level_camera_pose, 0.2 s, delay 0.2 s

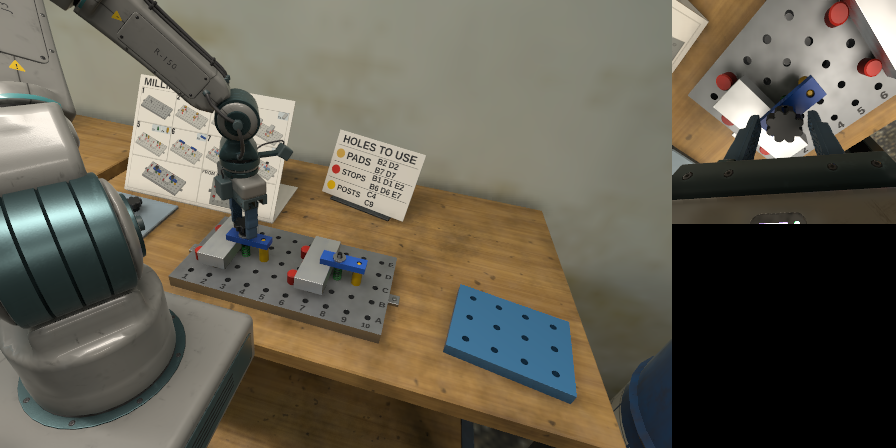R -144 447 601, -1 100 1, 61 1 -79, 54. Base. Camera 552, 5 58 81, 100 -9 0
R464612400499600501561501421054 B500500500

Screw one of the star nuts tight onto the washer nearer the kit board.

R464612400499600501600501498054
